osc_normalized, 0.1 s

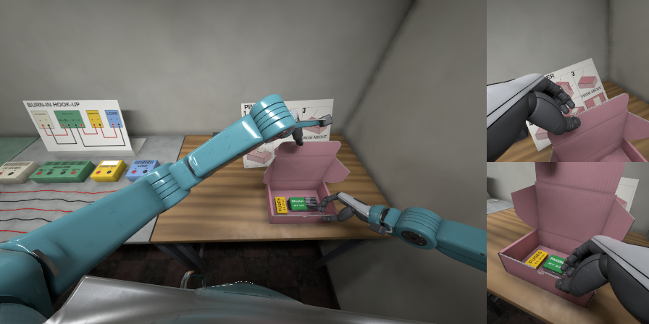R 374 -236 975, -7 56 -83, 99 15 2, 16, tips 15 31 125, 21 62 125, 4 62 126. L 506 -119 1183, 15 -50 -85, -99 -8 -13, 18, tips 15 -31 124, 21 -64 125, 4 -64 125. Base. Head 6 48. Camera 108 8 1499, 66 7 -74, 11 -99 0

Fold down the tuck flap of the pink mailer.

[-0.004, 0.001, -0.057, 0.003, 0.004, -0.007, 0.66, 0.000, 0.000, 0.000, 0.000, 0.000, 0.000, 0.000, 0.000, 0.000, 0.002, -0.002, -0.059, -0.003, 0.006, 0.009, 0.75, 0.000, 0.000, 0.000, 0.000, 0.000, 0.000, 0.000, 0.000, 0.000, 0.000, 0.000, 0.000, 0.000, 0.000]
